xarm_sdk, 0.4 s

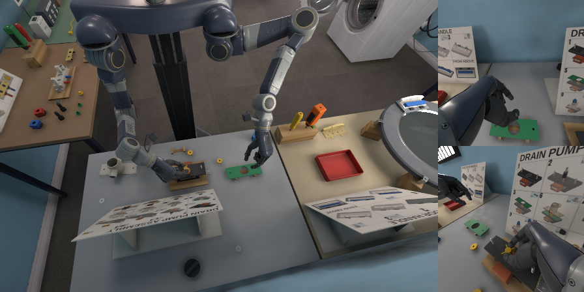R 435 -7 88, -24 66 -72, 94 33 -1, 4, tips 15 32 124, 16 57 126, 7 45 63, -11 42 56, -22 42 51. L 486 257 152, 19 -48 -86, -93 -38 0, 13, tips 15 -27 124, 15 -66 126, 6 -43 74, -10 -40 66, -22 -39 60. Base. Camera 790 44 863, -49 13 -86, 21 98 3
right.set_servo_cartesian([434.9, -6.7, 87.7, -179.3, -44.3, 109.0])
right.set_gripper_position(34)
right.move_thumb(15.3, 32.3, 124.3)
right.move_index(15.8, 57.5, 125.5)
right.move_middle(6.6, 44.8, 63.0)
right.move_ring(-10.5, 42.4, 55.7)
right.move_little(-22.2, 41.8, 50.9)
left.set_servo_cartesian([486.4, 257.2, 152.3, -179.9, -30.9, -67.9])
left.set_gripper_position(114)
left.move_thumb(15.1, -26.9, 123.9)
left.move_index(14.9, -66.4, 125.5)
left.move_middle(6.2, -43.2, 73.8)
left.move_ring(-10.1, -40.4, 66.2)
left.move_little(-21.5, -39.1, 59.6)
base.move(0.0, 0.0, 0.0)

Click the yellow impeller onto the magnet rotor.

right.set_servo_cartesian([435.0, -6.4, 84.8, -179.3, -44.3, 109.0])
right.set_gripper_position(0)
right.move_thumb(20.3, 68.3, 106.3)
right.move_index(22.8, 23.5, 106.6)
right.move_middle(6.6, 44.7, 63.2)
right.move_ring(-10.5, 42.4, 56.7)
right.move_little(-21.4, 41.0, 51.6)
left.set_servo_cartesian([486.4, 257.1, 152.3, -179.9, -30.8, -67.9])
left.set_gripper_position(120)
left.move_thumb(15.1, -26.8, 124.0)
left.move_index(15.4, -66.2, 125.7)
left.move_middle(6.6, -43.6, 73.4)
left.move_ring(-10.2, -40.5, 66.3)
left.move_little(-21.0, -38.9, 59.2)
base.move(0.2, -0.2, 0.0)
